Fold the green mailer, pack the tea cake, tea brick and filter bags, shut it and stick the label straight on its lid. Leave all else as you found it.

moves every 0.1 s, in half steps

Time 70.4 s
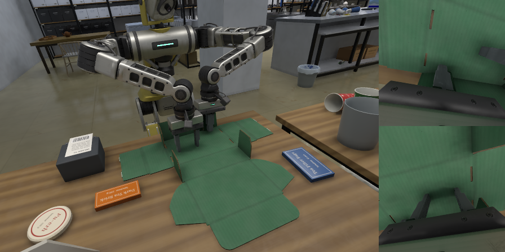C530 R492609402500600500407500463060e426527415 L514607426498600491407495464000e571532472

hold
hold
hold
L524500489503502501540
L547496482
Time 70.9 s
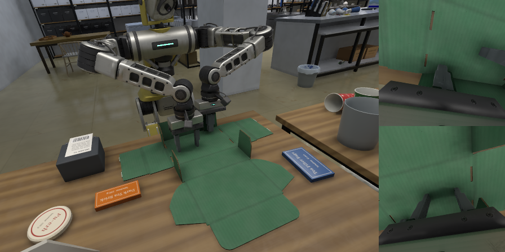C530 R492609402500600500407500463060e426527415 L516607426498600492407495464012e572532473

L558494489500500500500
R500516500 L555494503
R500500500 L554496518
R500478500 L549494522502500499500
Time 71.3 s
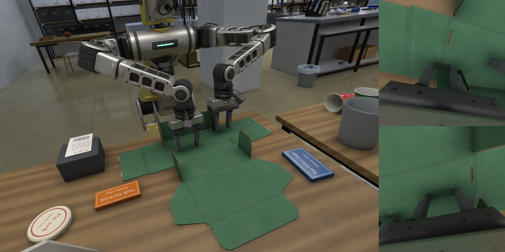C530 R492609402500600500407500463060e426527415 L528606426497600492407495464040e578532480

R500448500 L540488491506500498500
R499426498 L531484452511498496500
R499414496 L519486431514498497500
R495410493505500502500 L510490426513500499500
